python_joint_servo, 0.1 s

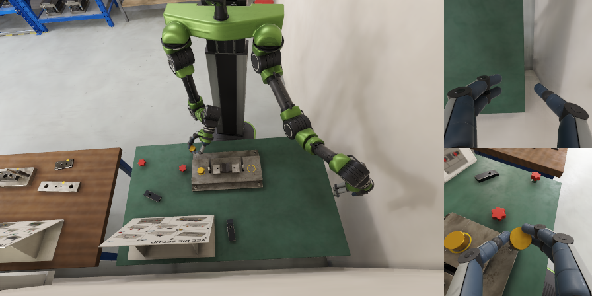R joints -36 8 134 -36 -100 140, 476 -135 961, 32 -67 -67, -81 -55 17, 23, tips 0 -20 145, 12 14 145, -12 25 147. L joints 28 65 56 -35 -98 -129, 673 610 1032, 0 0 -100, -2 100 0, 53, tips 0 36 146, 12 -34 147, -12 -34 147. Torso joints 501. Base. Camera 1005 155 1997, -46 -11 -88, -12 99 -6
right.servo_j([-0.636, 0.136, 2.345, -0.631, -1.737, 2.450])
right.gripper.move(0.023)
right.move_thumb(0.000, -0.020, 0.145)
right.move_index(0.012, 0.014, 0.145)
right.move_middle(-0.012, 0.025, 0.147)
left.servo_j([0.493, 1.132, 0.969, -0.612, -1.703, -2.256])
left.gripper.move(0.053)
left.move_thumb(0.000, 0.036, 0.146)
left.move_index(0.012, -0.034, 0.147)
left.move_middle(-0.012, -0.034, 0.147)
torso.move(0.501)
base.move(0.000, 0.000, 0.000)

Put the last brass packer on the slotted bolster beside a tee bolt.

right.servo_j([-0.779, 0.200, 2.296, -0.618, -1.746, 2.454])
right.gripper.move(0.008)
right.move_thumb(0.000, -0.008, 0.141)
right.move_index(0.012, 0.011, 0.143)
right.move_middle(-0.012, 0.008, 0.142)
left.servo_j([0.493, 1.131, 0.970, -0.612, -1.704, -2.256])
left.gripper.move(0.054)
left.move_index(0.012, -0.035, 0.147)
left.move_middle(-0.012, -0.035, 0.147)
base.move(0.000, 0.000, -0.001)
